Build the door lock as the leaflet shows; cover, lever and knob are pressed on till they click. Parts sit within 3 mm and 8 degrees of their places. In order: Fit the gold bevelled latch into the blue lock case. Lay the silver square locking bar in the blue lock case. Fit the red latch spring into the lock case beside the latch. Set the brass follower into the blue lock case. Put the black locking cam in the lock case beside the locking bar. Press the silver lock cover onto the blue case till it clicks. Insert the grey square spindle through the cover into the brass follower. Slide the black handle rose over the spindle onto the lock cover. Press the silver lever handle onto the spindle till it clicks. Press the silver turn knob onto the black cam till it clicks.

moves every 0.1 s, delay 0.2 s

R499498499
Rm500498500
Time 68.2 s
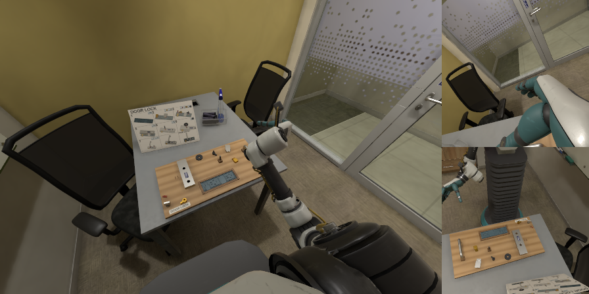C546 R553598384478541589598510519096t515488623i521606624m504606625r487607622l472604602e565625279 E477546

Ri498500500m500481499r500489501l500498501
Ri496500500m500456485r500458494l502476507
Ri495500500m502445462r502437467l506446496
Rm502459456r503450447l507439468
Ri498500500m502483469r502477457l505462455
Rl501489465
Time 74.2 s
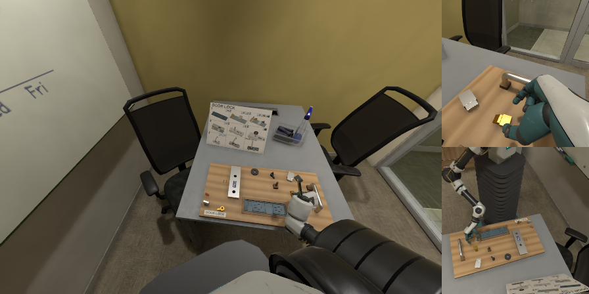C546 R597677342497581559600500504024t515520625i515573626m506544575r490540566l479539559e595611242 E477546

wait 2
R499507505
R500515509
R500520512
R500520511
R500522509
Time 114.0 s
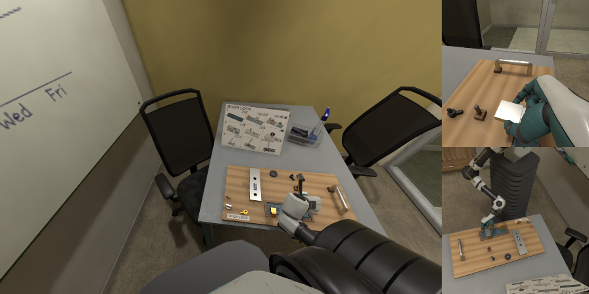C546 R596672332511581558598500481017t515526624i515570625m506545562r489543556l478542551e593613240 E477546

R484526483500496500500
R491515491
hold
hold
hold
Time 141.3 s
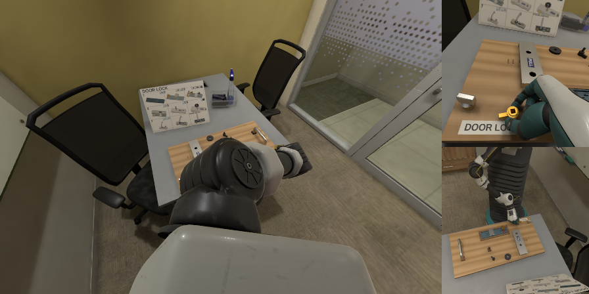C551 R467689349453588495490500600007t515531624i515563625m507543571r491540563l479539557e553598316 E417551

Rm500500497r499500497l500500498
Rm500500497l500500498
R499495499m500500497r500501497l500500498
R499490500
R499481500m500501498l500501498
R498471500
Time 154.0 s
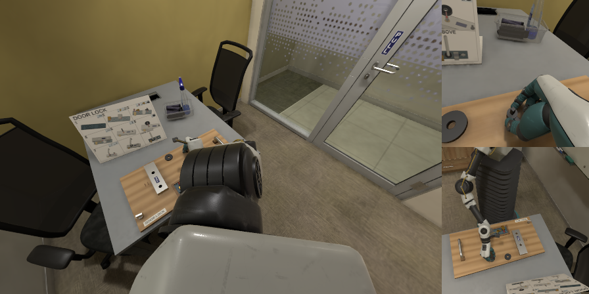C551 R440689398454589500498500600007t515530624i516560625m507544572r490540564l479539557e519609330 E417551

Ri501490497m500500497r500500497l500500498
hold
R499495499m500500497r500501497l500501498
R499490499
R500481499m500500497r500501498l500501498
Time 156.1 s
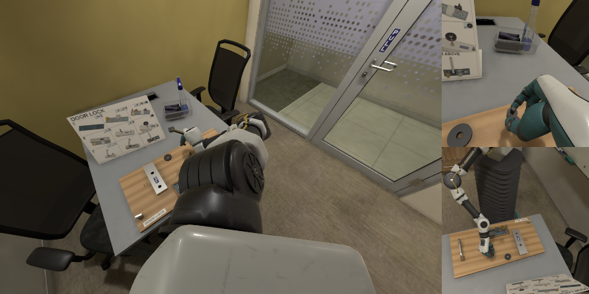C551 R439671397453588499499500600007t515531624i516560625m507545563r490543555l478542551e524589341 E417551

B537542445
B540545441
B543547438
B545548435
B543547436
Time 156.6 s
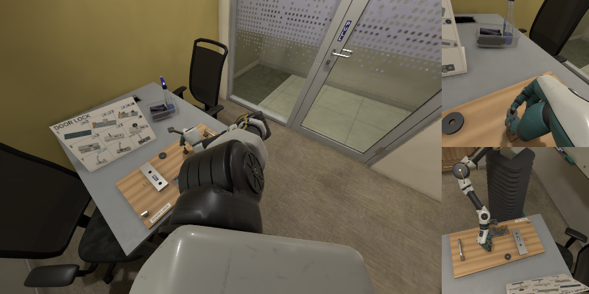C551 R439670398454589500498500600007t515531624i516560625m507545563r490543555l478542551e525589343 E417551

B540544440
B537541445
B532536452
B526529462
B520522471
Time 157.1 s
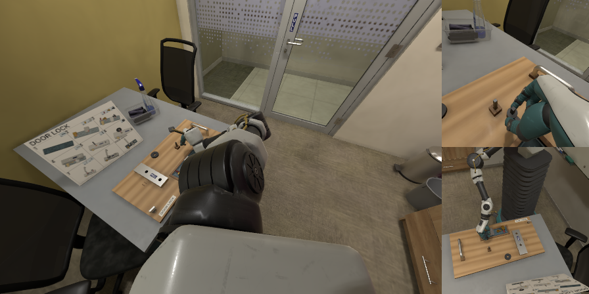C551 R440671399453589500499500600007t515531624i516560625m507545563r490543555l478542551e526589344 E417551

R500499500 B511513483
hold
hold
hold
hold
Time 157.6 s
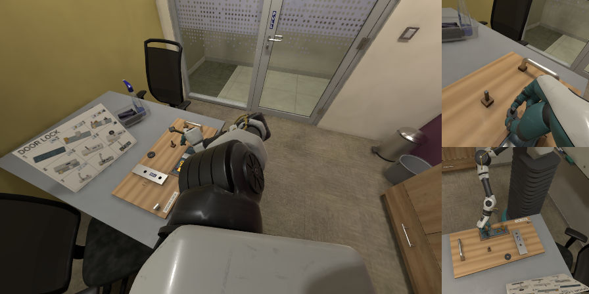C551 R440671399454589500498500600007t515531624i516560625m507545563r490543555l478542551e527590344 E417551

hold
Rt502510497
hold
hold
hold
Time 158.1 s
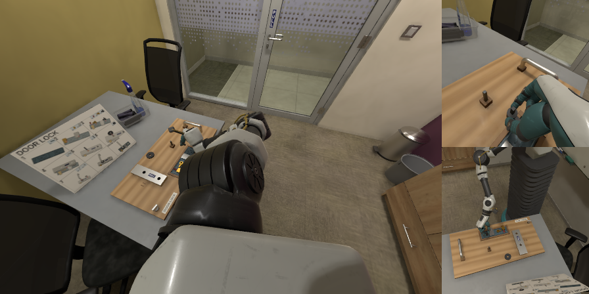C551 R439671398453589500499500600007t515531624i516560625m507545563r490543555l478542551e526589342 E417551

R501498499500504500500
R502498497500509500500
R503498496500514500500
R503499496500518500500
R503499496500519500500
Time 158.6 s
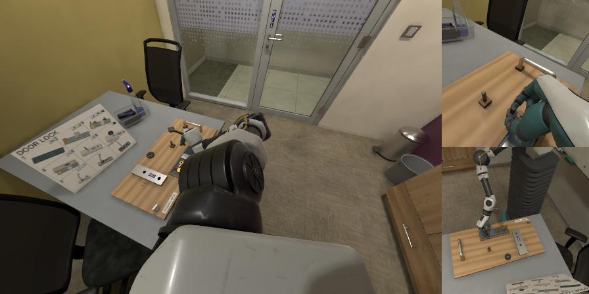C551 R440671398453588502504500600007t516531624i516560625m507545563r490543555l478542551e526590342 E417551

R504500496500519499500
R504501496500519499500
R503502496499519500500
R503503497500518500500
R503503497500518500500
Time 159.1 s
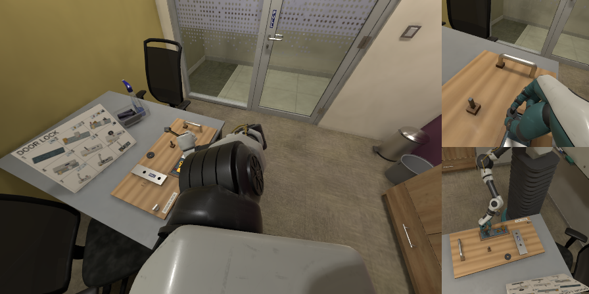C551 R442671397457589517536500593007t516531624i516560625m507545563r490543555l478542551e524599337 E417551

R503504496500519500500
R503504496500519500500
R504504497500518500500
R503504497500518500500
R503504497500519500500
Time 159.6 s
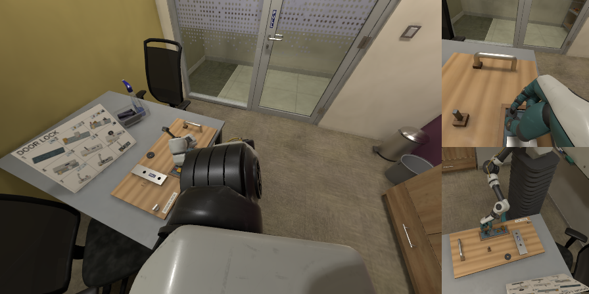C551 R445674396464589529564501576007t516531624i516560625m507545563r490543555l478542551e516609330 E417551

R503505497499519500500
R503505497500519500500
R503506497500519500500
R503506497500518500500
R503507497500518500500t500510497
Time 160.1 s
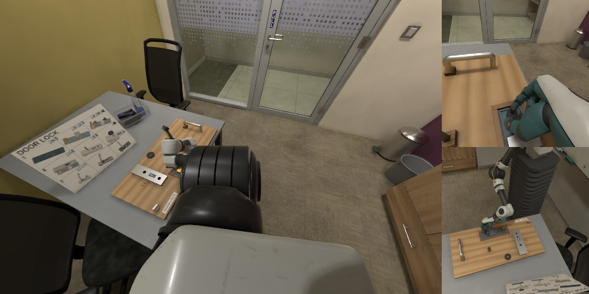C551 R447677396474589538584502554007t516531624i516560625m507545563r490543555l478542551e505616325 E417551

R503508497500519500500
R503508497500518500500
R502507497499515500500
R502505498500512500500
hold
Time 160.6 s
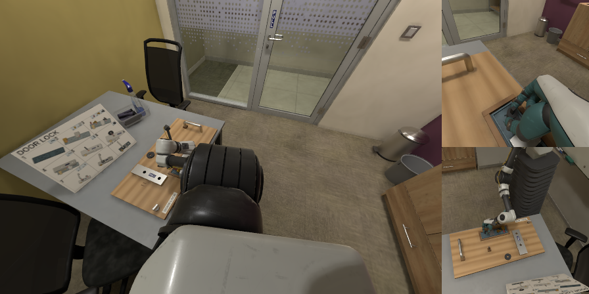C551 R450682395489589545598502521007t516531624i516561625m507545563r490543555l478542551e492618321 E417551

R501499498
hold
hold
hold
hold
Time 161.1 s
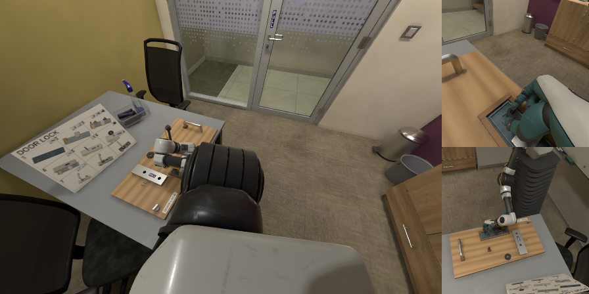C551 R450683394493589546599502511007t516531624i516561625m507545563r490543555l478542551e487618320 E417551

hold
R501498500
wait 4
R499500500500500499500
R498502501500499498500
R497503501500498498500
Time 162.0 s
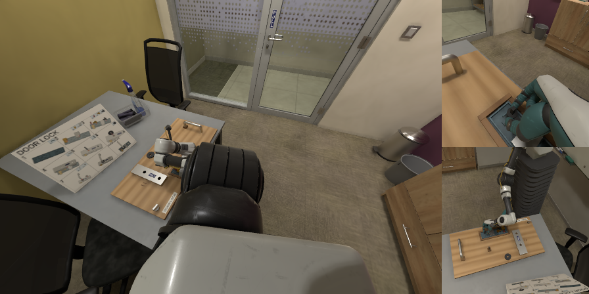C551 R450683395493589546599502511007t516531624i516561625m507545563r490543555l478542551e487618321 E417551

R498503501
R499503500
R500504499
R500504498
R500504498
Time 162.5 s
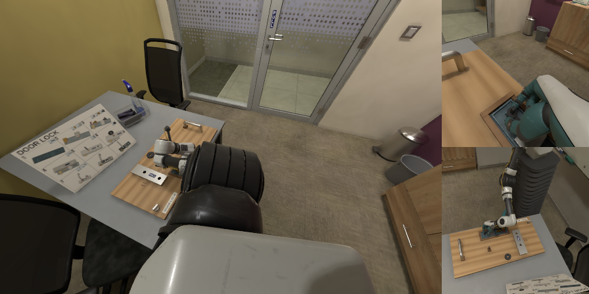C551 R450686396495589545599500512007t516531624i516561625m507545563r490543555l478542551e483618319 E417551

R500502499
R500500499
hold
hold
Rt500507498i501494498
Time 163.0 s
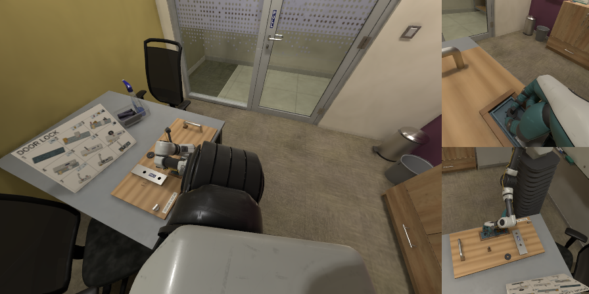C551 R450688395495589545599500512007t516531624i516561625m507545563r490543555l478542551e481618319 E417551

Rt500502500i500499500
Rt500498500i500502500
Rt500496500i500503500
Rt500496500i500503500
hold
Rt501500500
Rt500501500i500502500m500499503r500499502l500499501
Rt500501500i500502500r500498502l500499502
Rt499499500i499502500m500499505r500499504l500499503
Ri499502500m499500506r500497504l501497504
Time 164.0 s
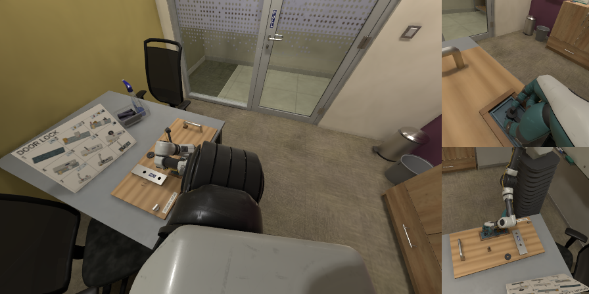C551 R449688395495589545599500512013t516527624i515565625m507545564r490543556l478542551e481618319 E417551

Rm499500503r500499506l501498505
Ri500501500m500500502l500500503
Rm500500502r500501503l500501503
R501493499r500500502l501500502
R501486499m500500502l501500501
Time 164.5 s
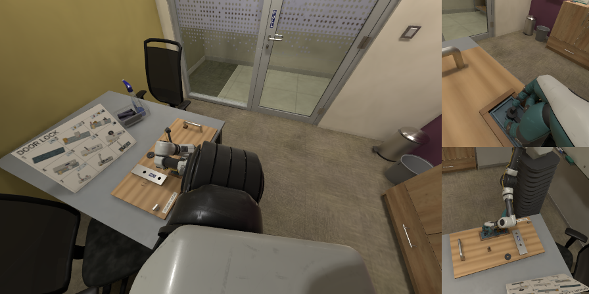C551 R449688395495589545599500512015t515526624i515568625m506544570r490540563l478539557e481618319 E417551

R500478499m500500502l501500501
R500471499t500496500i500503500m500500502r500500501
R495471495498496499500t500484501i500515500m500500502
R486476488496491499500t500476501i500523500
R478480482494487498500
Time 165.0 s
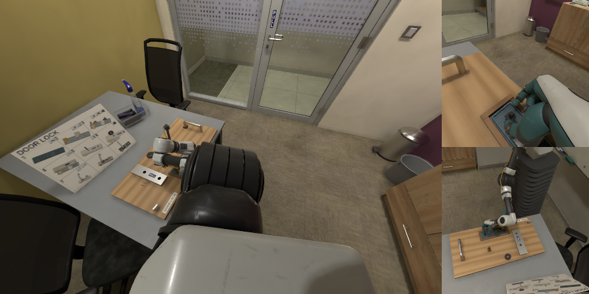C551 R449681395494589545599500512016t515525624i515569625m506544573r490540565l479539559e486617321 E417551

R472481478493484498500
R470484476493483498500
R469487476493482498500
R469491476493482497500
R468494476493482496500
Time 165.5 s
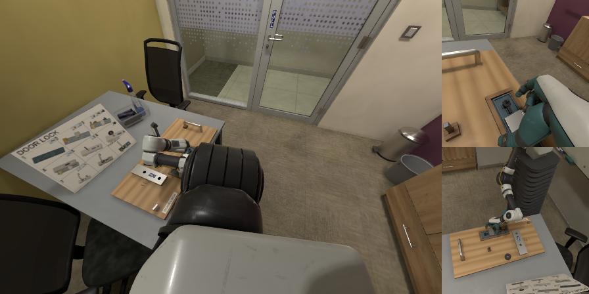C551 R438671386488593534594499535051t515501625i515592625m506544574r490540566l479539559e489618320 E417551

R469498476493482495500
R469499476493482496500
R469501476494482495500
R469502476494482495500
R468505476495482495500
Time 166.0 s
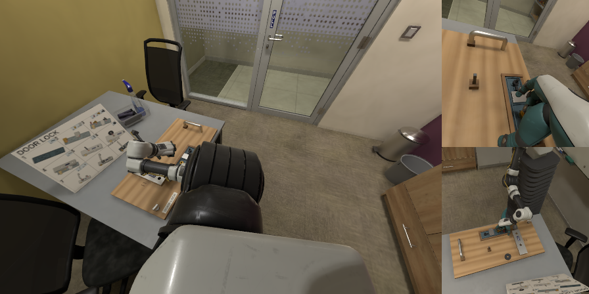C551 R422669374487598517578500563052t515501625i515592625m506544574r490540566l479539559e481621313 E417551

R468508476495482494500
R468512475495482494500
R469515475496483494500
R473517478497485494500
R478516482498487495500
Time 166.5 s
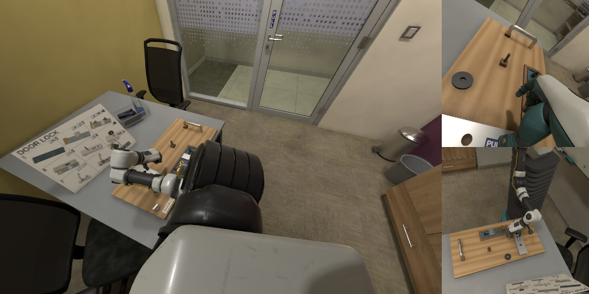C551 R406673361494600504554500584052t515501625i515592625m506544574r490540566l479539559e469622303 E417551

R487510489498492498500
R495503495
R500499499500499500500
hold
hold
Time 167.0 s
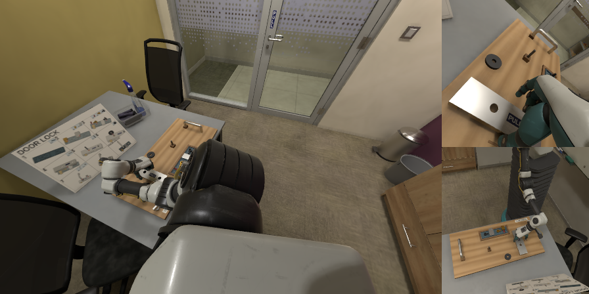C551 R397680354500600500537500593052t515501625i515592625m506544574r490540566l479539559e461620297 E417551

R502507499500501501500
R502515498501502501500
R502518498
R501513499
R502507499
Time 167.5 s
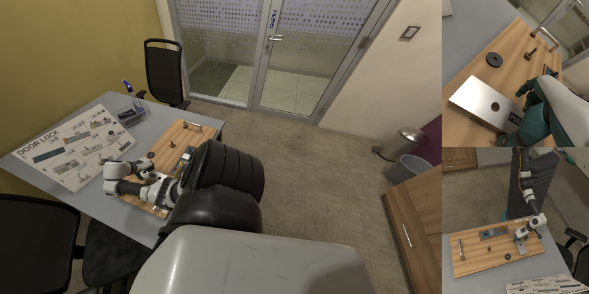C551 R397682354500600500538500593052t515501625i515592625m506544574r490540566l479539559e460620296 E417551

hold
hold
R500498499t500504500i500493500
Rt500510500i500487500
Rt500510500i500488500
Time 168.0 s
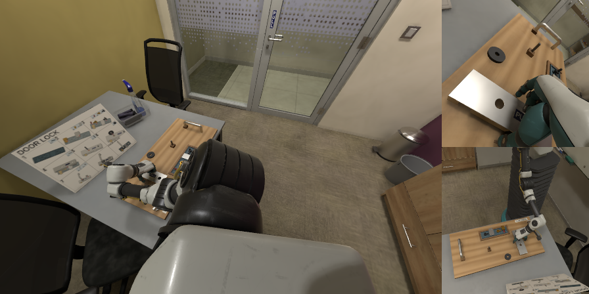C551 R398688353500600501538499592052t515501625i515592625m506544574r490540566l479539559e459619296 E417551

Rt500510500i500488500
R501498499t500499500i500499500
Rt501505500i501493500m500500499r500500499
Rt501514499i502486498m500500497r500500497l500500497
Rt501521498i502480497
Rm500500497r500500497
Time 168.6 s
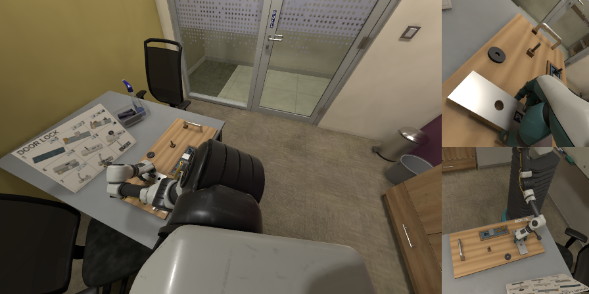C551 R398688353500600501538499592039t515508625i515580626m506544574r490540566l479539559e459619296 E417551

Rt501522497i502480496m500500497r500500497l501501498
Rm500500497l501501498
Ri502479496m500500497r500500497l501501498
Rm500500497l500500498
Rm500500497r500501497l500500498
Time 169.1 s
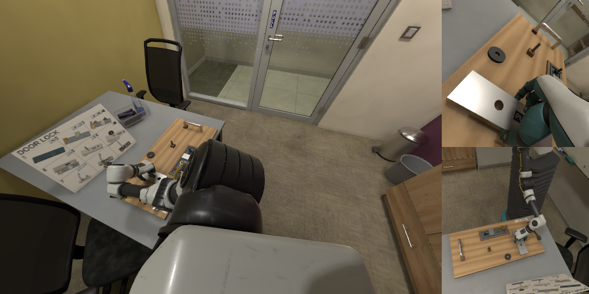C551 R398688353500600501538499592036t515510625i516579625m507544568r490540561l479540555e459619296 E417551

R501495499
R501489499m500500497r500501498l500501498
R501480500
R500470500
R501463499m500501499r500501499
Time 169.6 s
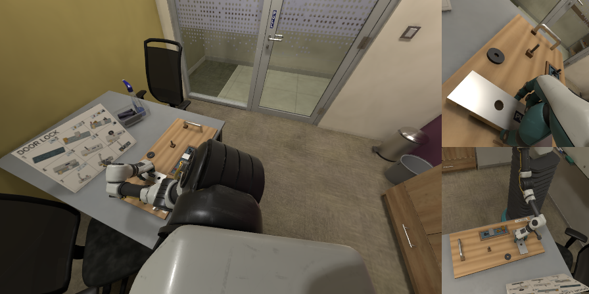C551 R398686353500600501538499592036t515510625i515579625m507544564r490541557l478541552e460620296 E417551

R501460499
R501469499
R500483499
hold
R501498499
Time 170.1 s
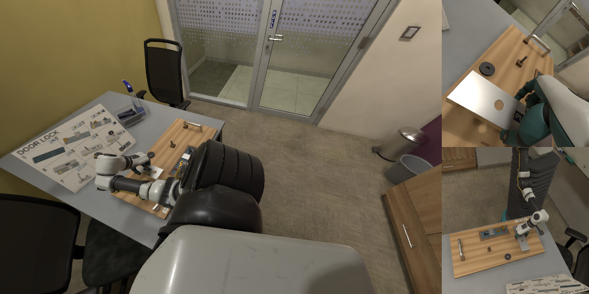C551 R398670354500600501538499592037t515510625i515579625m507545563r490542556l478541551e463621298 E417551

hold
hold
B499496500
B497488500
B494480500
B492473500
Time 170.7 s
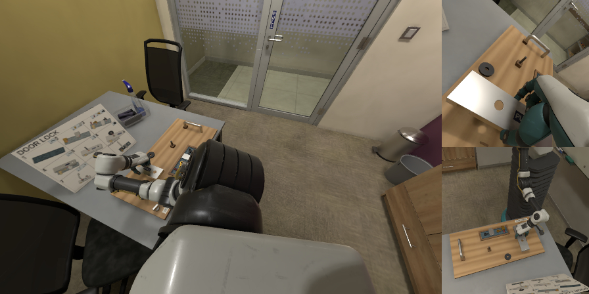C551 R398670354500600501538499592037t515510625i515579625m507545563r490542556l478541551e463621298 E417551

B491467500
B489462499
B488460499
B488460500
B489461500
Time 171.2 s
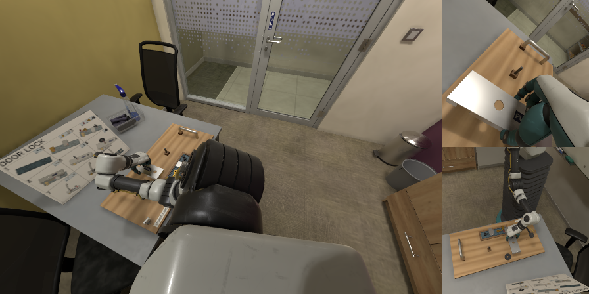C551 R398670354500600501538500592037t515510625i515579625m507545563r490542556l478541551e462621296 E417551

B490463499
B491467499
B492473500
B494480500
R500497497500500500500 B497489500
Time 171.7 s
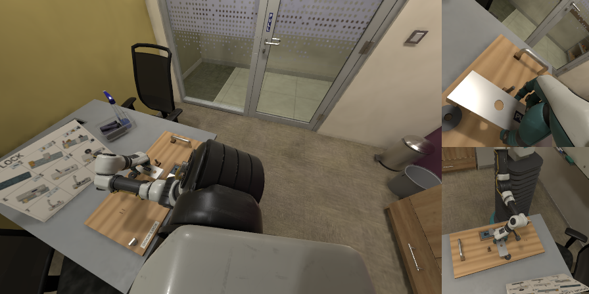C551 R398670353500600501538500592037t515510625i515579625m507545563r490542556l478541551e462621295 E417551

hold
hold
hold
hold
R502499503
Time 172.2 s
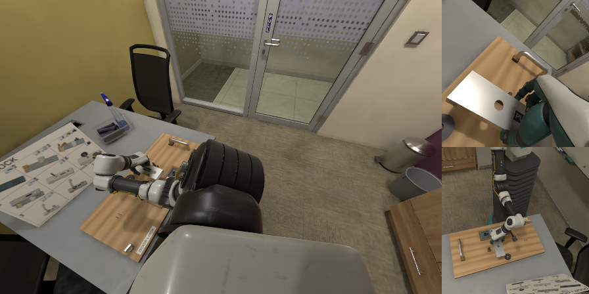C551 R398669353500600501538500592037t515510625i515579625m507545563r490542556l478541551e463621297 E417551

hold
hold
hold
hold
R503495497499496500500
